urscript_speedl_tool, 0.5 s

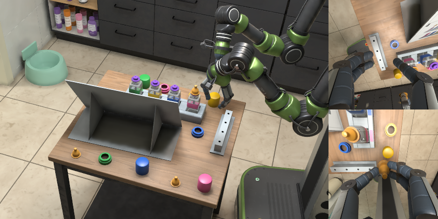R 267 1106 1440, 1 100 2, 22 -2 98, 16, tips 0 -16 145, 12 17 146, -12 16 146. L 233 1070 1227, 1 100 0, -79 1 62, 42, tips 0 30 145, 12 -30 147, -12 -29 146. Base. Camera 1299, 3 68 74, 100 -4 0

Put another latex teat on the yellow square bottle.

speedl(in_tool([0.221, -0.096, -0.005, -0.05, 0.00, 0.12]), a=5) # right
rq_move(253) # right
set_thumb([0.000, 0.000, 0.000]) # right
set_index([0.000, 0.000, 0.000]) # right
set_middle([0.000, 0.000, 0.000]) # right
speedl(in_tool([0.266, -0.022, 0.006, -0.01, -0.01, -0.58]), a=5) # left
rq_move(170) # left
set_thumb([0.000, 0.000, 0.000]) # left
set_index([0.000, 0.000, 0.000]) # left
set_middle([0.000, 0.000, 0.000]) # left
set_base([0.000, 0.000, 0.000])
